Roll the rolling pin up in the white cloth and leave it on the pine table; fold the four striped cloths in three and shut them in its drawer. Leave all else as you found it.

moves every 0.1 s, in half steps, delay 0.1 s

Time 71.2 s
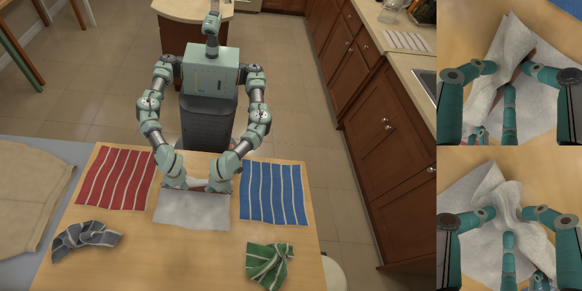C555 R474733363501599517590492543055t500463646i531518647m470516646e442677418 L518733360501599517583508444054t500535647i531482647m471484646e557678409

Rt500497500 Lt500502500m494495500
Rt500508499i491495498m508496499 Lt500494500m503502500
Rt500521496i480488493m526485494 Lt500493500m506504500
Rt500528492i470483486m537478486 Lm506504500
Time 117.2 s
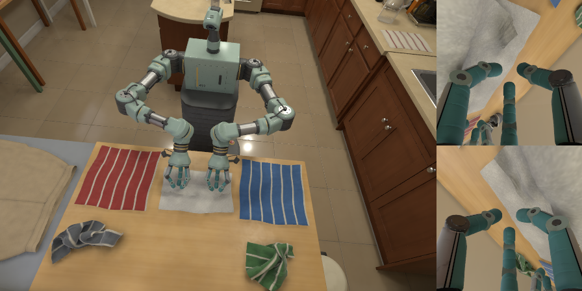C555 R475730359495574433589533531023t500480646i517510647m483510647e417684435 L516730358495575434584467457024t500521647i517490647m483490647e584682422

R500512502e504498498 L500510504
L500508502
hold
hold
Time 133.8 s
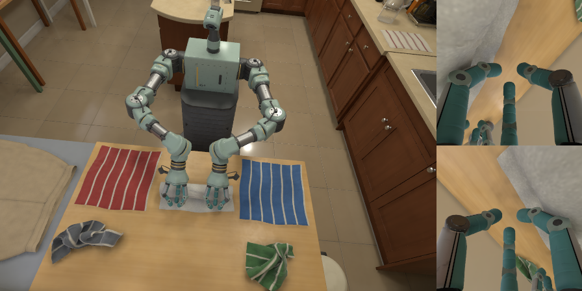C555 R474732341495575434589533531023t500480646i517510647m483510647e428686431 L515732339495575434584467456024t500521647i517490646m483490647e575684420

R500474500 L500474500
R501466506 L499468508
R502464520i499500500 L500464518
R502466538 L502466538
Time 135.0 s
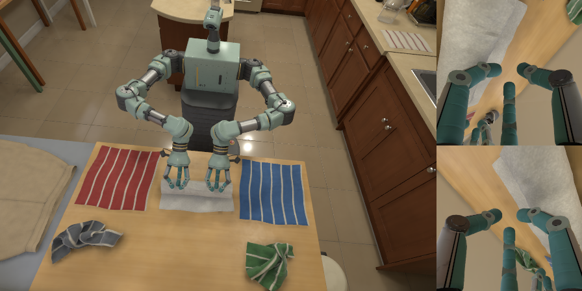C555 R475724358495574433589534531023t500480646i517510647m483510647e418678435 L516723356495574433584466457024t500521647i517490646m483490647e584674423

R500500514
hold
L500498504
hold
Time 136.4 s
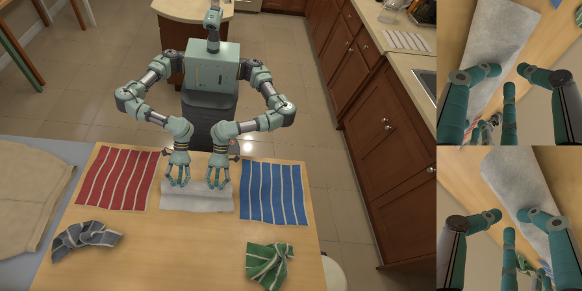C555 R475729361495574433589533531023t500480646i516510647m483510647e417681435 L516729360495575434584467457024t500521647i517490646m483490647e585678423

R499498492 L499498492
R500496484e515498494 L500496484i501500501
R499494476 L499494476
R499494472i503501501 L499494472
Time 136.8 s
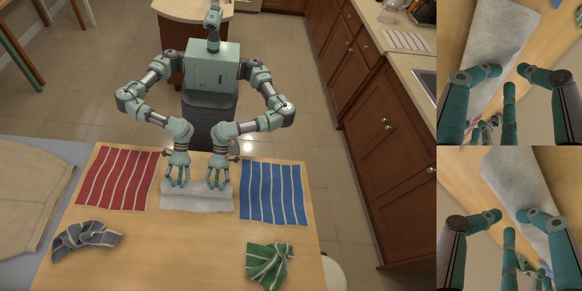C555 R475729360495574433589533531022t500480646i516509646m483510647e418681435 L516729358495575434584466457023t500521647i516490646m483490647e584678423

R497494470 L499494470
R497496470 L499496470i502500501
R497496470i503501501 L500496468
R497498470i503501501 L498496468
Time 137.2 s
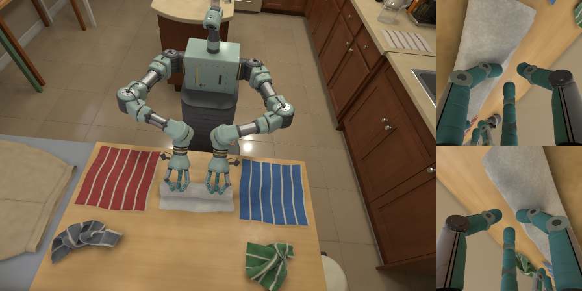C555 R475729355495574433589533531022t500480646i516509646m483510647e420681434 L516729353495575434584467456023t500521647i516491646m483490647e582679422

R498498468i504501501 L500498468i502499501
R498500466 L498498468
R498498468 L498498468
R500498468 L500498468
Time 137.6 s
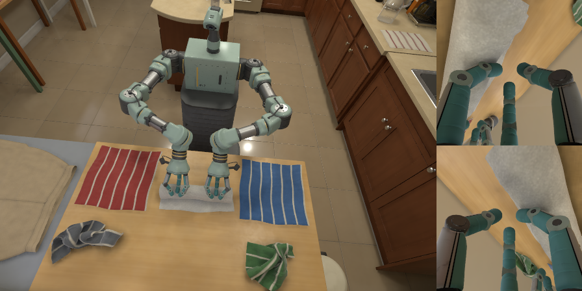C555 R475729350495574433589533531023t500480646i517510646m483510647e422682433 L516729348495575434584467456024t500521647i517491647m483490647e580680422

R500500468i503502501 L500500468i502498501
R498500466 L500500466
R498500468 L498500468
R499500470i504502502 L497498470i503498500
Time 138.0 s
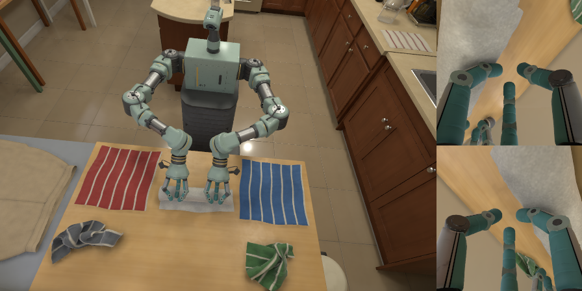C555 R474729344495575434589533531023t500480646i517509646m483510647e426683431 L515729342495575434584467456023t500521647i516490647m483490647e576681421

R497502470 L497500470
R499502470 L497502470i503499500
R497504470i503502501 L497504470
R497504470 L499504470
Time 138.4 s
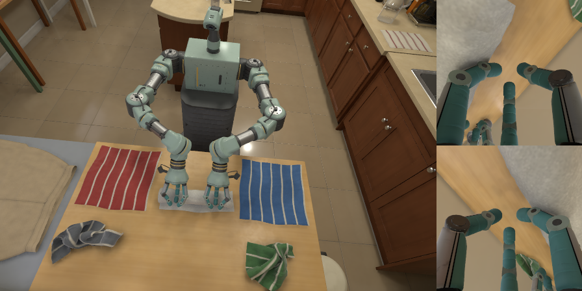C555 R474729339495575434589533531024t500480646i518510647m483510647e430684430 L515729337495575434584467456024t500521647i518490646m483490647e573683420

R499504470 L499502470
R499504470i501501500 L499502470i501499501
R499504470i499500500 L499502470
R499502470i498499499 L499502470i499500500
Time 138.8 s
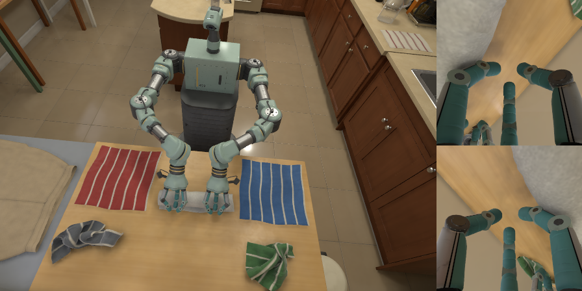C555 R474730334495575434589533531025t500480646i520511648m483510647e434686429 L515730333495575434584467456025t500521647i519489647m483490647e570684420

R497502470i498499499 L497502470i498501500
R497502470i498499499 L499504470i498501499
R497504470 L497504470
R499504470 L499504470
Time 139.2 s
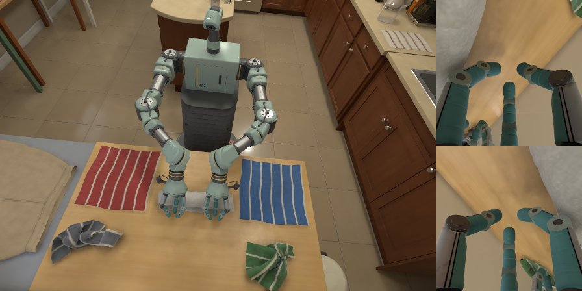C555 R474731329495575434589533531024t500480646i518511647m483510647e439687428 L515731327495575434584467456025t500521647i518490647m483490647e565686419

R499504472 L499502472
R499502476 L501502476
R498500484 L500502482
R499500492
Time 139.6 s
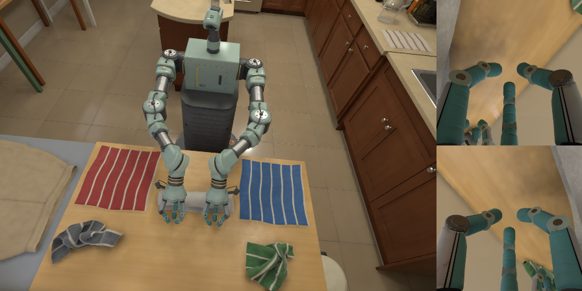C555 R474732323495575434589533531024t500480646i518510647m483510647e447689427 L514732322495575434584467456024t500521647i517490646m483490647e559687419

hold
hold
hold
hold
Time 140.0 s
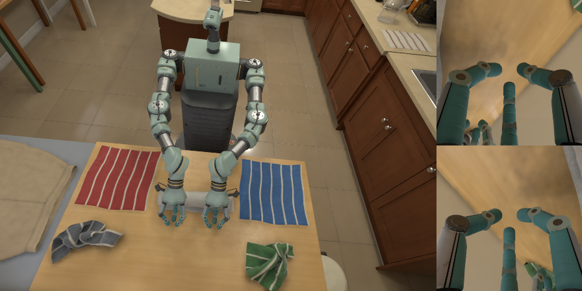C555 R474732321495574433589533531024t500480646i518510647m483510647e451689427 L514732320495575434584467456024t500521647i517490646m483490647e556688419

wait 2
R499496510
R499494512 L499494506
R497494512
hold
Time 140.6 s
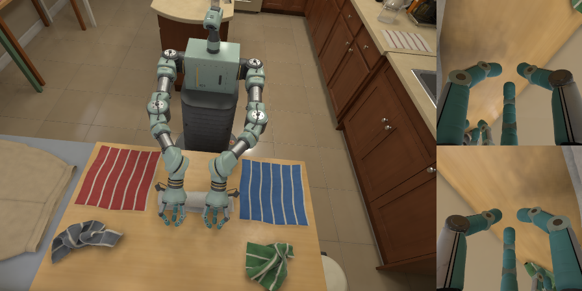C555 R474732322495574433589533531024t500480646i518510647m483510647e451689427 L514732320495575434584467456024t500521647i517490646m483490647e556688419

hold
L501496506
hold
hold
R499492506 L501492506
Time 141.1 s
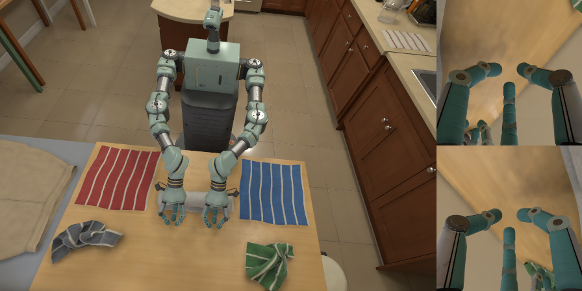C555 R474732322495574433589533531024t500480646i518510647m483510647e450689427 L514732320495575434584467456024t500521647i517490646m483490647e556688419

R499486506 L502486504
R499476506 L502478504
R501470508 L501470506
R500464516 L500466514
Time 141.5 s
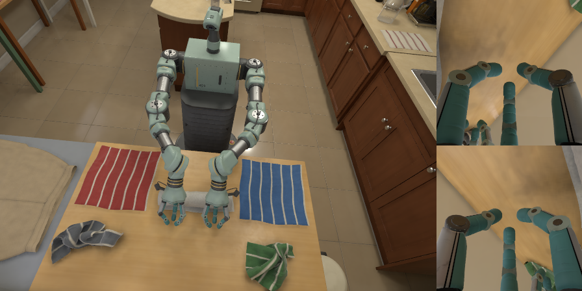C555 R473730322495574433589533531024t500480646i518510647m483510647e450688427 L514730320495575434584467457024t500521647i517490646m483490647e556686419

R501464528 L501464528
R501464548 L503464547
R502466569 L504464569
R503470579 L505472579e570466506
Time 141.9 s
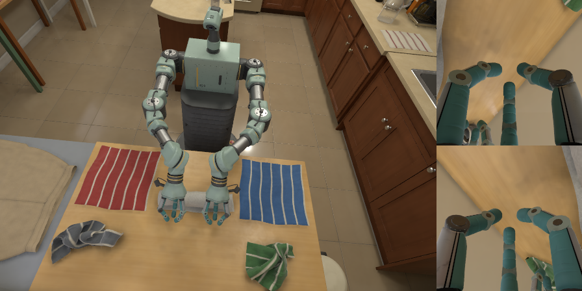C555 R474726325495574433589533531024t500480646i518510647m483510647e445685428 L514726323495574433584467457024t500521647i517490646m483490647e560684419

R505480581 L505478581
R504488573 L504488573
R503496563 L505494561
R501500548 L503500547
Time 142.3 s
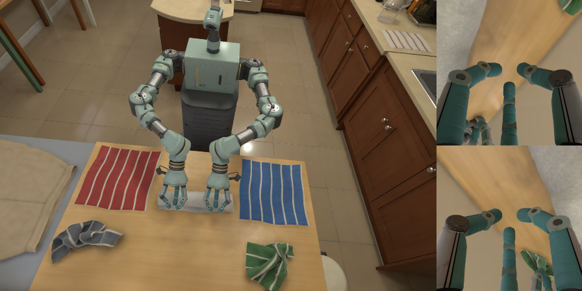C555 R474722337495574433589534530024t500480646i518510647m483510647e430680431 L515722336495574433584466457024t500521647i517490646m483490647e573677421

R500500534 L502500534
R500500522
L501500512
hold
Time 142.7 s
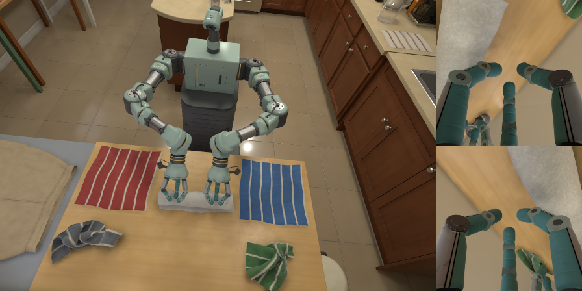C555 R474723343495574433589534530024t500480646i518510647m483510647e427680432 L515723341495574433584467457024t500521647i517490646m483490647e576677421

hold
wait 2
R500496502
R502496500
R502496498
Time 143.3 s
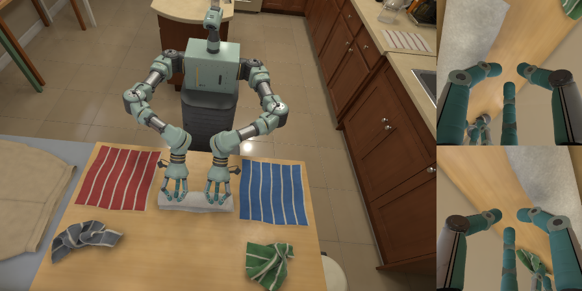C555 R474723343495574433589533531024t500480646i518510647m483510647e427680432 L515723341495575434584467457024t500521647i517490646m483490647e576677421

L500498502
hold
hold
hold
R500498504
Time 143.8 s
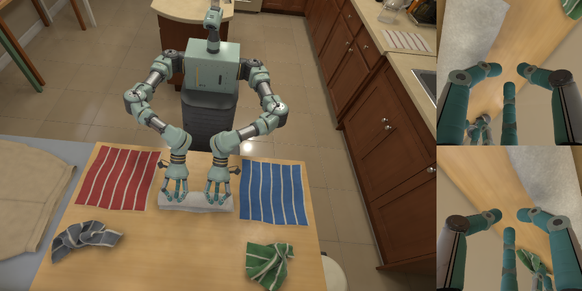C555 R475723342495574433589533531024t500480646i518510647m483510647e427680432 L515723341495575434584467457024t500521647i517490646m483490647e576677421

R499498506 L499496506 B501500500
R499496510 L501496508 B503500500
R500496514 L500496514 B505500500
R500498518 L502498516 B507500500
R502498522 L502498522 B509500500
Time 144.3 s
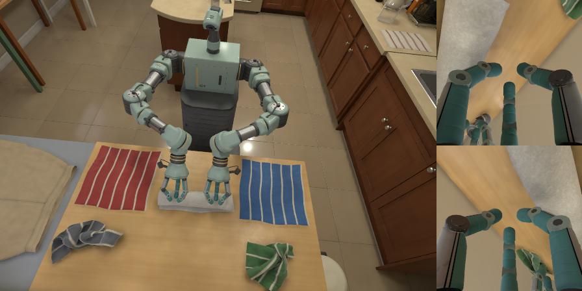C555 R475723342495574433589533531024t500480646i518510647m483510647e427680431 L515723341495574433584467456024t500521647i517490646m483490647e576677420

R501498528 L503498528 B511500500
R502498532 L502498532 B513500500
R502498536 L502498536 B514500500
R502498538 L502496538 B515500500
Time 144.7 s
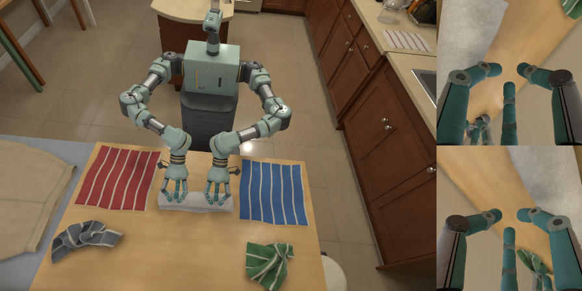C555 R474723341495574433589534531024t500480646i518510647m483510647e423679426 L515723340495574433584467457024t500521647i517490646m483490647e579676415

R501498542 L503496541 B515500500
R503496545 L503496545 B516500500
R503496547 L503496547 B517500501
R503496547 L503498547 B518501501
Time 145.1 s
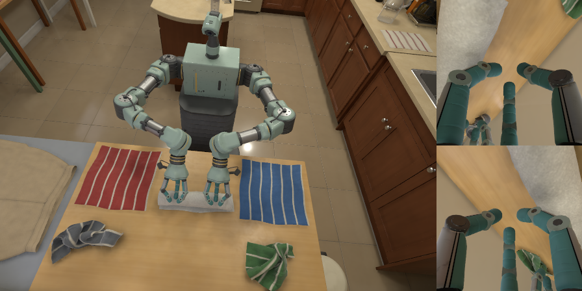C555 R474723342495574433589534530024t500480646i518510647m483510647e420678423 L515723340495574433584466457024t500521647i517490646m483490647e581675411

R503498547 L503498547 B518501500
R505498547 L503500547 B517500500
R503496547 L503496547 B517500500
R501496546 L501496546 B516500500
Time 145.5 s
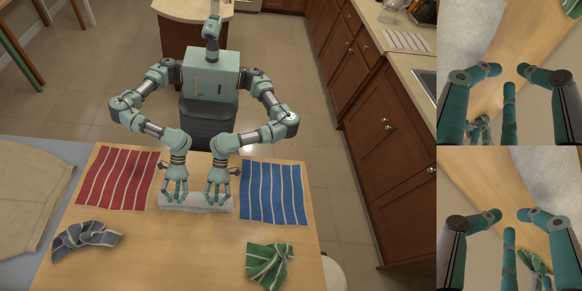C555 R475723341495574433589534531024t500480646i518510647m483510647e416677415 L515723340495574433584467457024t500521647i517490646m483490647e584673404

R501496542e493486505 L503496543 B516500500
R504498539e493488505 L504498539 B514500500
R502496536e493488505 L504498537 B513500500
R502498534e494498503 L502498534 B512500500
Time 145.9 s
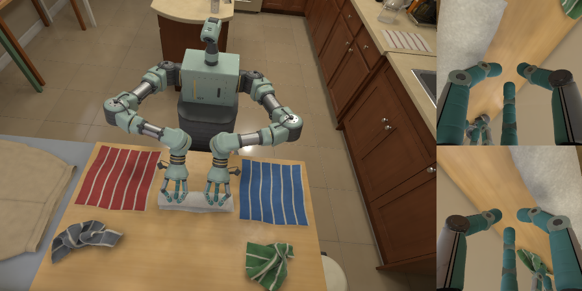C555 R474723341495574433589533531024t500480646i518510647m483510647e414674411 L515723340495574433584467457024t500521647i517490646m483490647e585672399

R503496530 L503496530 B510500501
R501498524 L501498524 B508500500
R502498520 L502498520 B506500500
R502496518 L500496518 B505500500
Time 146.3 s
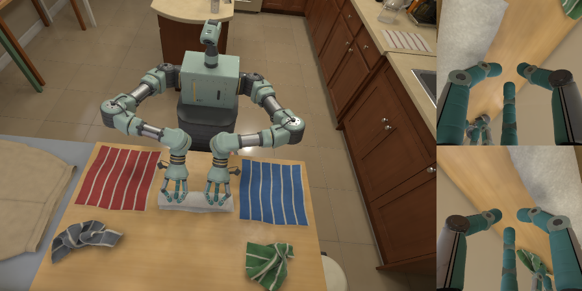C555 R474723342495574433589533531024t500480646i518510647m483510647e413674408 L515723340495574433584467457024t500521647i517490646m483490647e586671397

hold
hold
hold
hold
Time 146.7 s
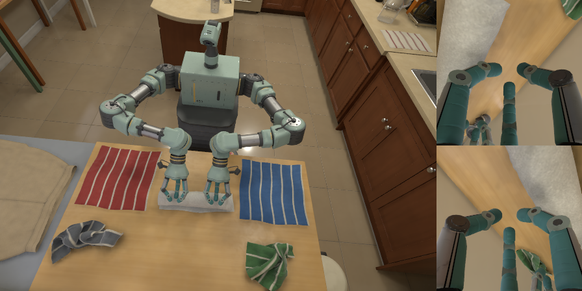C555 R475723342495574433589533531024t500480646i518510647m483510647e412673407 L515723341495575433584467457024t500521647i517490646m483490647e586671395

hold
hold
R501502512498500500500 L501502512498500500500
R501508524494500499500 L501508524494500501500
R501516540490500501500 L502516538490500501500
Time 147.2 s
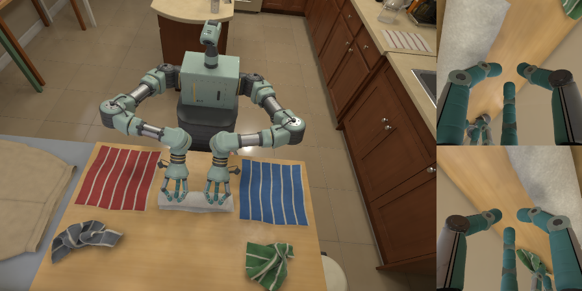C555 R475723343495574433589533531024t500480646i518510647m483510647e412673407 L515723341495574433584466457024t500521647i517490646m483490647e586671395

R501520546486500500500 L503520547486500502500
R501522542486500502500e494508501 L501522542486500502500
R501522530486500502500e498504500 L502522532486500500500
R502520518e504496498 L500520518490500501500e496506498
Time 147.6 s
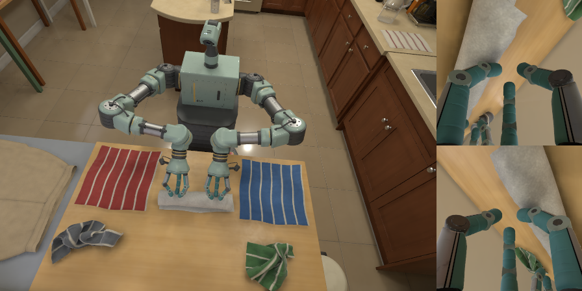C555 R475726349495569428589536528024t500480646i518510647m483510647e410675408 L515726347495569428584464459024t500521647i517490646m483490647e587672396

R501516508e506494499 L501518510e494502497
R502510504 L500512504e494494499
R500506502 L500506502e496492500
R500502498 L500500498
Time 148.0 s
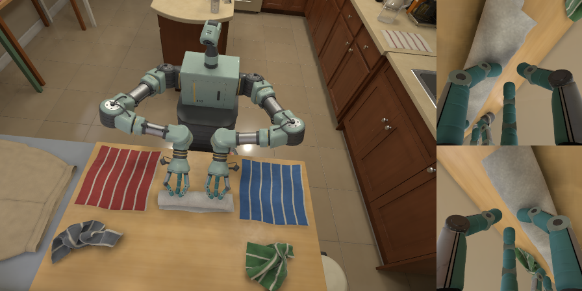C555 R475729350494567426589537527023t500480646i517510646m483510647e411674408 L515729349495567426584463460024t500521647i517490646m483490647e587673395

R499498494 L501498492
R500496486 L500496484i501499501
R498496480 L498496478
R499496474 L499496474
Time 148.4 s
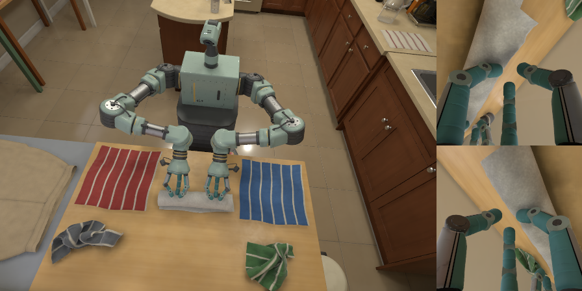C555 R475729348494567426589537527023t500480646i516510646m483510647e411674408 L515729347495567426584463460023t500521647i516491646m483490647e586672395

R497496472i502501501 L499496472
R499496470 L499496472i502498502
R497496470 L499496470i503498502
R499496470i503501502 L499496470
